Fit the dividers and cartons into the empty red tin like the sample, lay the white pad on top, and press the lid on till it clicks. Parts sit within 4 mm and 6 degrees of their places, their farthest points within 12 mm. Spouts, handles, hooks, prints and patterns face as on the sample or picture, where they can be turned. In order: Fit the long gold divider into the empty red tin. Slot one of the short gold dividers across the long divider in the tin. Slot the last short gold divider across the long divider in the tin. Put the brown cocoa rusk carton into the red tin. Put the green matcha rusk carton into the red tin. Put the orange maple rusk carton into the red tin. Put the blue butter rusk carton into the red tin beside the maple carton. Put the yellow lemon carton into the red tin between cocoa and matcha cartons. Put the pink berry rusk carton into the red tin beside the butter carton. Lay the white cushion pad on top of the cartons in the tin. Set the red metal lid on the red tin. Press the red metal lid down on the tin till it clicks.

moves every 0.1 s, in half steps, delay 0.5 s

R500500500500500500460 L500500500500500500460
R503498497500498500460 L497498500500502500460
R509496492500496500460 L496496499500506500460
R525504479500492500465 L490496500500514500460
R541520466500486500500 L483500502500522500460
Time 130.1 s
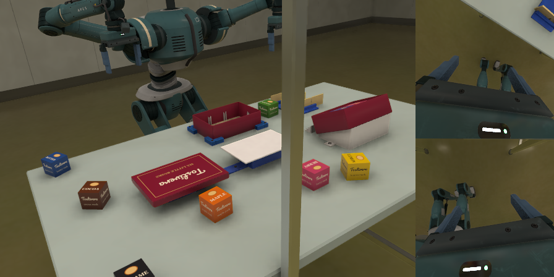C525 R427570556500600500429500430110e360530588 L574577627500600500429500429110e580535701

R550532458500484500500 L477504502500530500460
R551536457500482500500 L472506503500534500460
R545532462500484500500 L472508503500536500460
R536526470500488500500 L472510503500538500463
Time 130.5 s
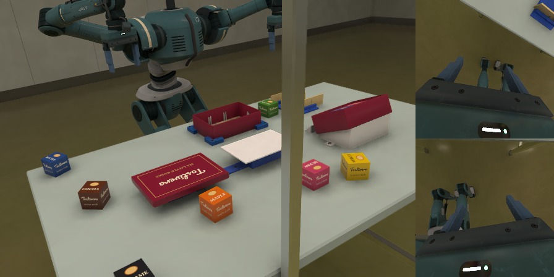C525 R428569555500600500430500428088e361530587 L573577627500600499427500431087e579535701

R526518478498490499500 L471510504500538500500
R516512484498494499500 L469510503502538501500
R509506492 L470512501502538501500e499500494
L470512501500536500500
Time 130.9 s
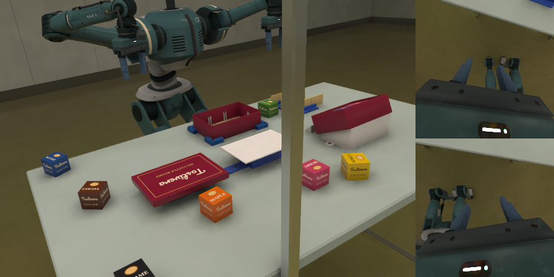C525 R438576546500600500440500420066e368533574 L568578627500600499414500449051e580535701

L472512503499536502500
L471512504500538500500
L472512503500538500500
L470512501500536500500
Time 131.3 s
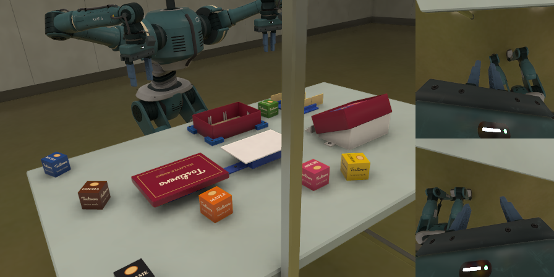C525 R443579542500600500445500417066e374532569 L561580628500600500403500476018e580537700

L472512503500536500500
L472512503500538500500
L469512503502538501500
L470512501502536501500e500500490
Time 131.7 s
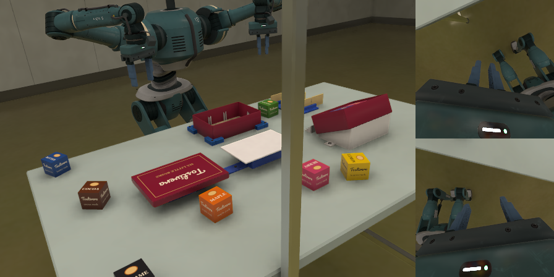C525 R444579542500600500445500417066e374531569 L555583628500600500400500503018e580537699

L472514503500536500500e501500493
L472514503500538500500e500502490
L472514503500536500500
L475512502500532500500
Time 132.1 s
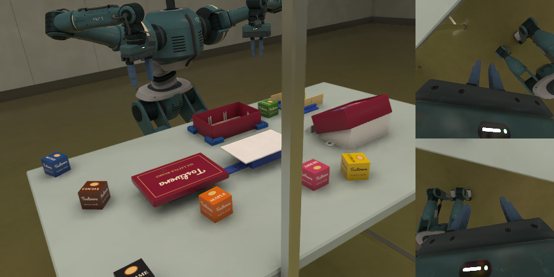C525 R444579542500600500445500417066e374531569 L549585629500600500405500531018e581539697

L480510502499526502500
L483510502499520502500
L489510501500514500500
L493508499500510500500
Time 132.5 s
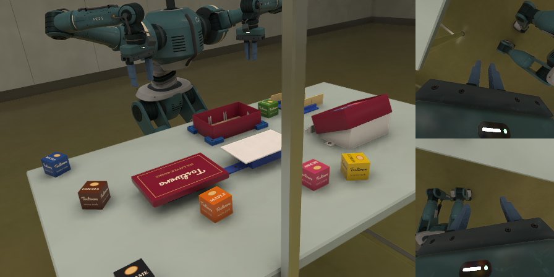C525 R444579542500600500445500417066e374531569 L543588629500600500417500555018e580539694

hold
L497502500
hold
L500500500
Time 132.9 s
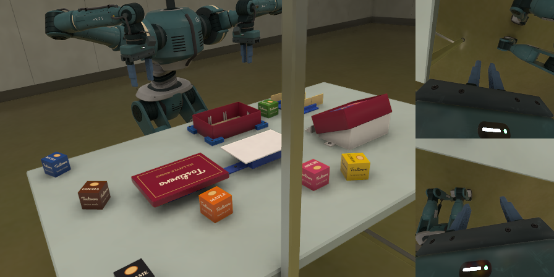C525 R444579542500600500445500417066e374531569 L539591629500600500428500569018e581541692

hold
B503500499
B511501495
B522502491
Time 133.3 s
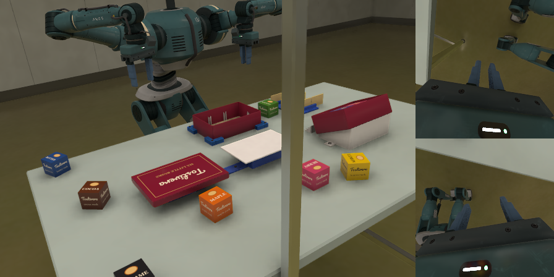C525 R444579542500600500445500417066e374531569 L538591629500600500430500572018e581541691

B534502486
B544503482
B553503478
B559503476
B564503473
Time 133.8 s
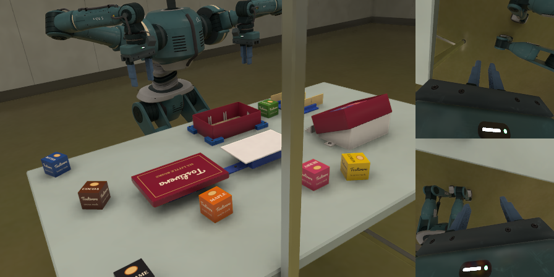C525 R444579540500600500444500417066e375531568 L539591627500600499431500572018e582541690

B566504472
B568504472
B567504473
B564503473
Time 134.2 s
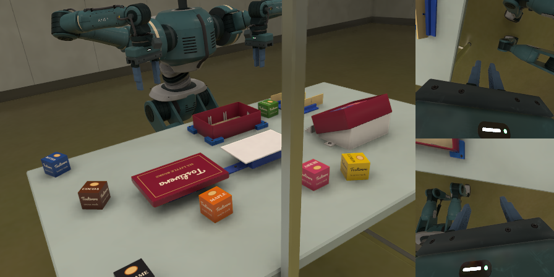C525 R451579530500600500440500420066e383531561 L550591612500600500434500575018e596541671

B558503475
B552503478
B544503482
B535502485
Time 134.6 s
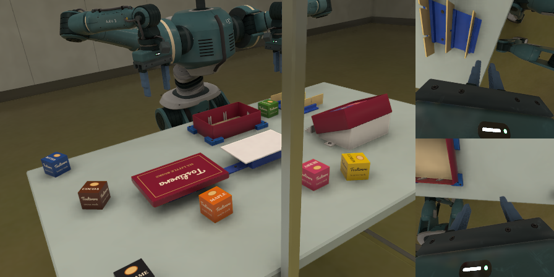C525 R460579511500600500434500425066e395531548 L565591585500600500441500581018e616541641

B524501490
B513501495
hold
hold
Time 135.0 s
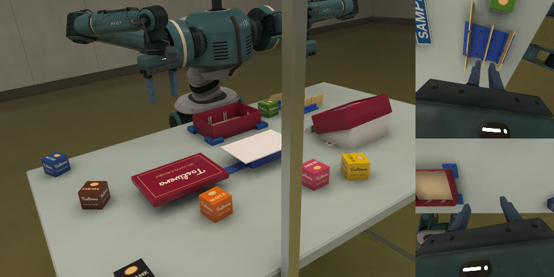C525 R467579492500600500428500431066e404531536 L579591557500600500448500585018e632541612

hold
hold
hold
hold
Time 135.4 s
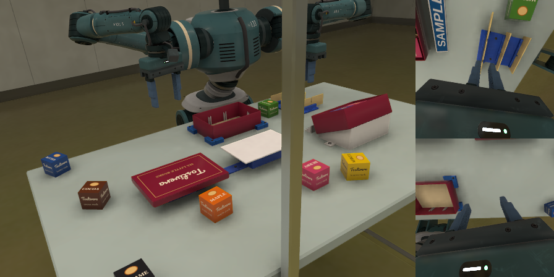C525 R470579486500600500426500433066e409531530 L582591548500600500450500586018e639541598

E499502
E491514
E479532
E472542
E477534
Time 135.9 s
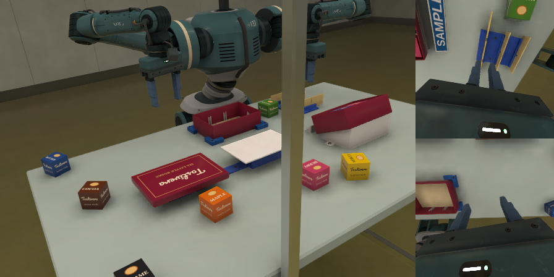C525 R469579487500600500426500433066e408531530 L582591549500600500450500586018e639541599

hold
hold
hold
hold
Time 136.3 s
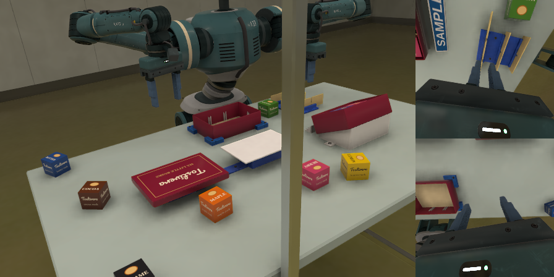C525 R470579486500600500426500433066e409531530 L582591549500600500450500586018e639541598

hold
hold
L497514497500500500496
L494530494500498500500
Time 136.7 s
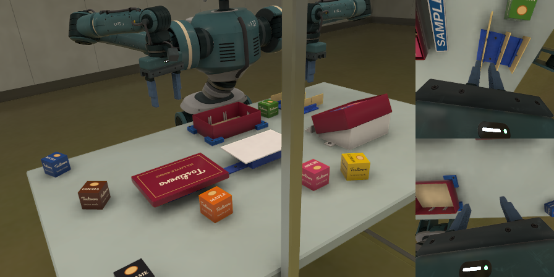C525 R470579486500600500426500433066e409531530 L582591549500600500450500586018e639541598

L489552490
L488568487500498500500
L489568490
L493558495500498500500
L498540499
L500524500
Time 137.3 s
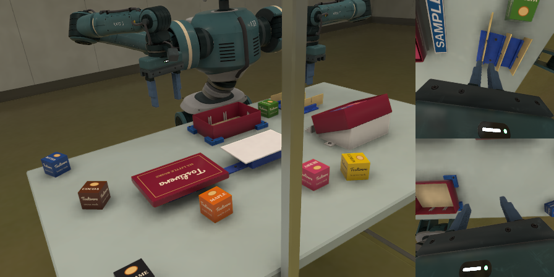C525 R470579486500600500426500433066e409531530 L582594548500600500449500586014e638543597

L500512500
hold
hold
L500498500500500500496
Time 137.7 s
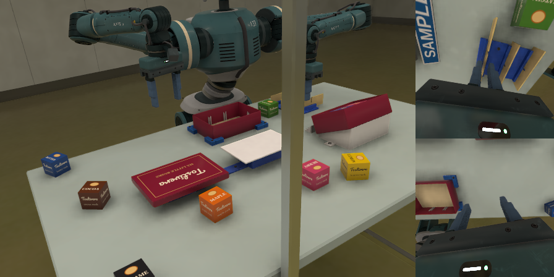C525 R470579486500600500426500433066e409531530 L580608546500600500448500585014e638549593

hold
L500500500500500500496
L500500500500500500497
hold
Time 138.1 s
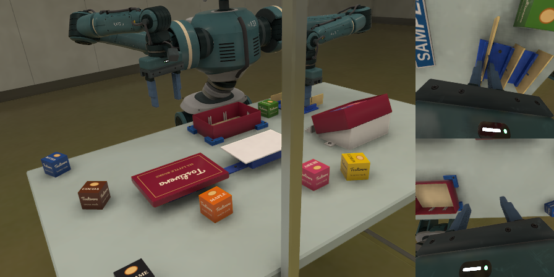C525 R470579486500600500426500433066e409531530 L580612546500600500448500585014e638551593

L500500500500500500497
hold
hold
hold
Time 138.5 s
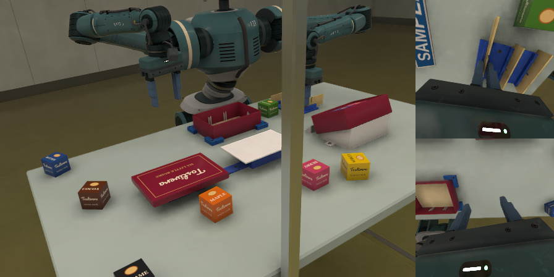C525 R470579486500600500426500433066e409531530 L580611546500600500448500585009e638551593

hold
L500488500500500500505
L498474499e499480502
L487454495e494468494
L472440490
L444440478499500502500
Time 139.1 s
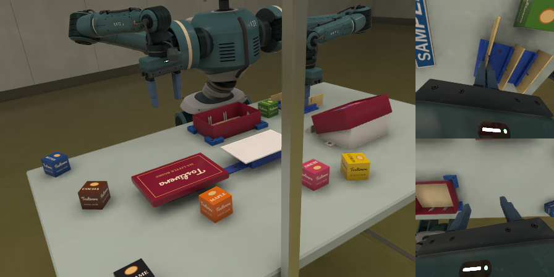C525 R470579486500600500426500433066e409531530 L580611546500600500448500585001e638551593

L421452470
L406470465499500502500
L401484463499500504500e433480426
L399492462
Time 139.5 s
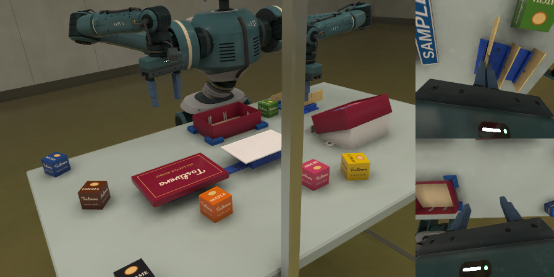C525 R470579486500600500426500433066e409531530 L579606545500600500448500585002e637548592

L401496463497500503500
L401498463
L399498462497500503500
L399496462
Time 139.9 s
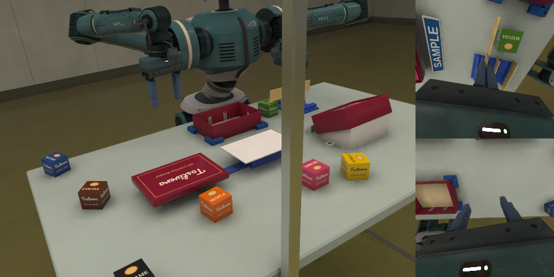C525 R470579486500600500426500433066e409531530 L563596540499600499448500585002e628542580

L401496463499500504500e409496457
L410498466e418494469
L421500470497502503500
L436502476
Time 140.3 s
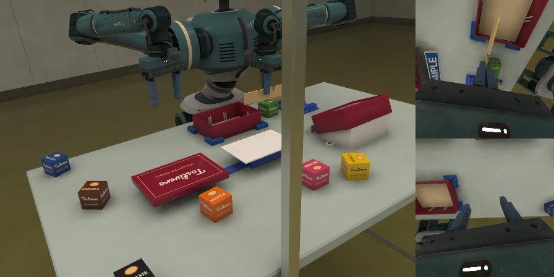C525 R470579486500600500426500433066e409531530 L542595532497600498448500585002e611539565

L450502480
L466504488
L481506493
hold
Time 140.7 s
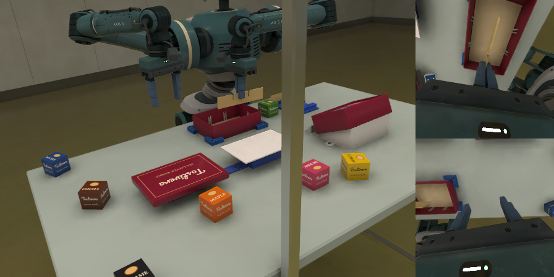C525 R469579486500600500426500433066e409531530 L521594524496600498448500585002e592539556

hold
hold
L506506500500498500500
L510512501
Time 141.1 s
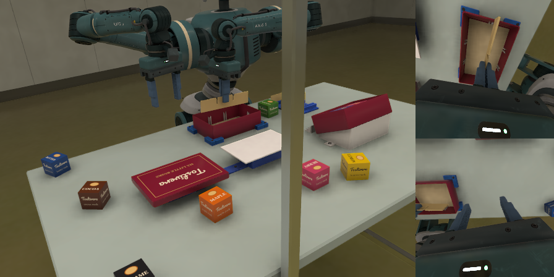C525 R469579486500600500426500433066e409531530 L509594520495600497449500586002e581540553

L508514501
L503514499
L504510501
L505508504
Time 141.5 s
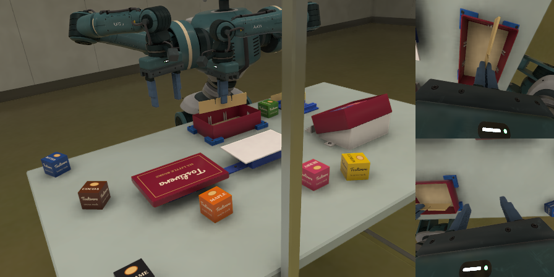C525 R470579486500600500426500433066e409531530 L509595520495600497448500586002e580540552

L505510504503500497500
L500512500505500491500
L496510499505500491500
L496508499
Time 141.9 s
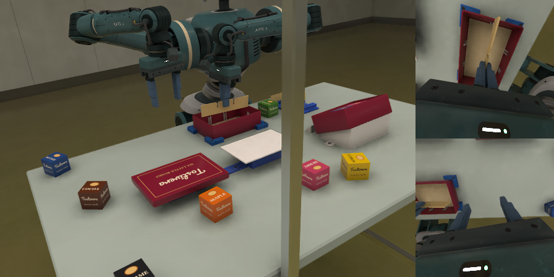C525 R470579486500600500426500433066e409531530 L510598520495600497448500585002e581542552

hold
hold
hold
L500510500
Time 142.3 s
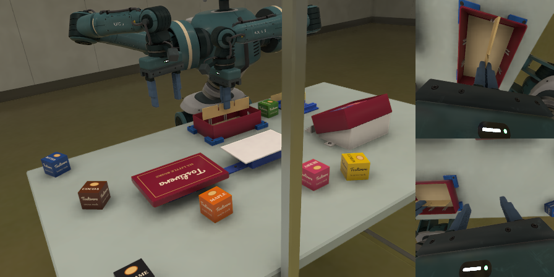C525 R470579486500600500426500433066e409531530 L511600520499600499448500585002e580542552

L502520501
L502528501
L502530501e499508497
L500532500
L500532500
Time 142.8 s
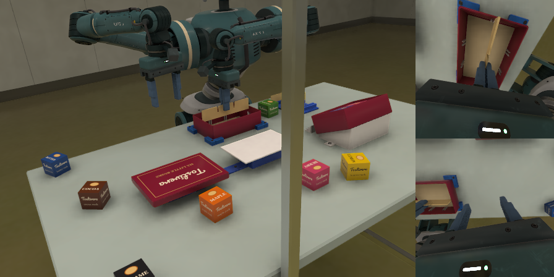C525 R470579486500600500426500433066e409531530 L510601520499600500448500585002e579543552

L498528499
L500520500
L500510500
hold
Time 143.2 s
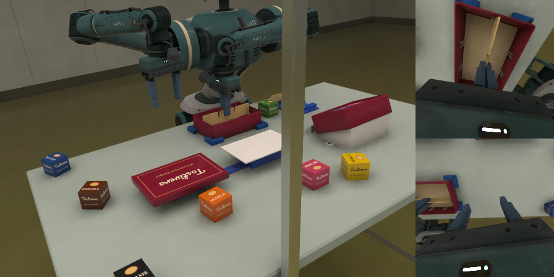C525 R470579486500600500426500433066e409531530 L511606520499600500448500585002e579545551

hold
L500500500500500500500
hold
hold
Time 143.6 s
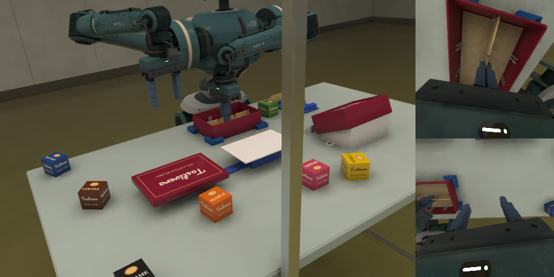C525 R470579486500600500426500433066e409531530 L510612520500600500448500585002e579548551

hold
L500500500500500500511
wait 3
L500496500
L500486500
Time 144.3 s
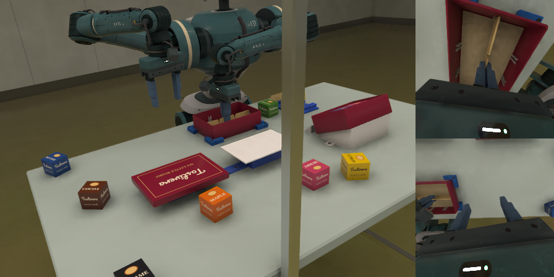C525 R470579486500600500426500433066e409531530 L510612520500600500448500585002e578548551

L503468503
L511446506
L530440517500500500505
L563458537
L588482552e596482529
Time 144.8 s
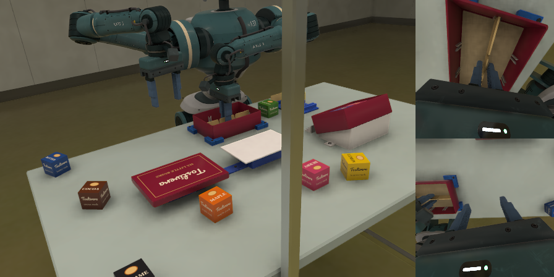C525 R470579486500600500426500433066e409531530 L510612520500600500448500585013e578548551

L596494559e602482540
L598498560
L598498560
L598496560
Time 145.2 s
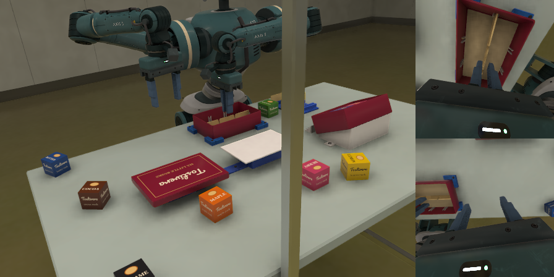C525 R469579486500600500426500433066e409531530 L512603521500600500448500585013e582543552

L598498560
L595498556
L587500554e573502576
L576500548e563502575
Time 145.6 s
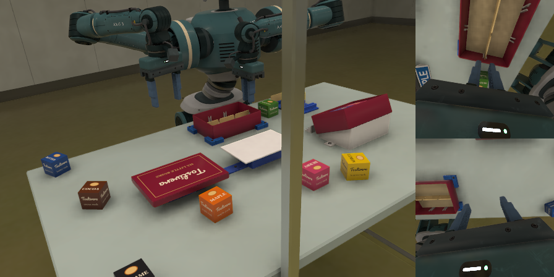C525 R470579486500600500426500433066e409531530 L530599532500600499448501585018e603540560

L561502538e546504563
L546504527
L530506517
L516506510
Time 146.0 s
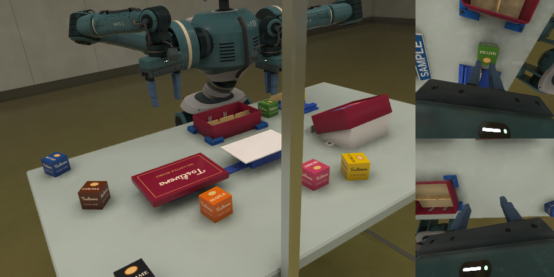C525 R470579486500600500426500433066e408531530 L553598546499600499448500585018e623541575

hold
L502500501
hold
hold
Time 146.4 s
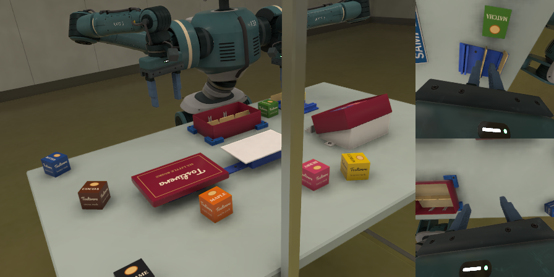C525 R470579486500600500426500433066e408531530 L567599554499600499448500585018e634541589

L501514498500500500496
L501530498
L498546499
L497550501
L499540502
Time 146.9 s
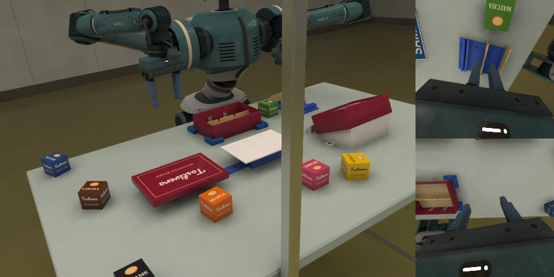C525 R470579486500600500426500433066e408531530 L569599555500600500448500585018e635542591

L500526500
L500514500
hold
hold
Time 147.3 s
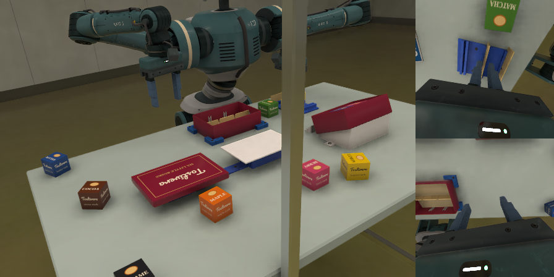C525 R470579486500600500426500433066e408531530 L569605555500600500448500585014e636545590

L500498500500500500496
hold
L500500500500500500497
hold
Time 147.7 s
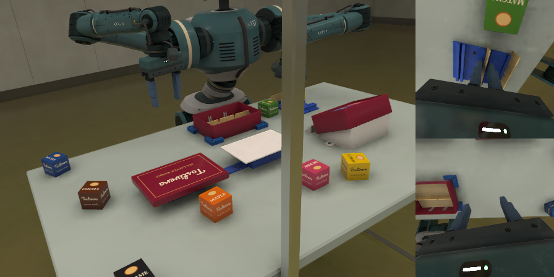C525 R470579486500600500426500433066e409531530 L569612555500600500448500585014e636549589

L500500500500500500497
hold
hold
hold
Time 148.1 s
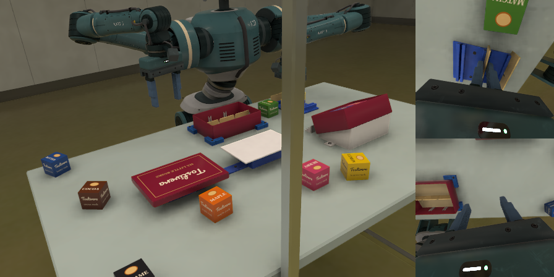C525 R470579486500600500426500433066e408531530 L569611555500600500448500585005e636549589

L500488500
L500472500500498500505
L494448494500494500500
L485432488500486500500e486454491
L471440479499474502500
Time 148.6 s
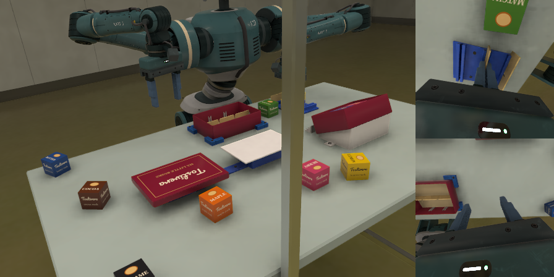C525 R470579486500600500426500433066e408531530 L569611555500600500448500585002e636549589

L461458472499466502500
L456476470499462502500
L456488470497462501500
L457494470497462501500
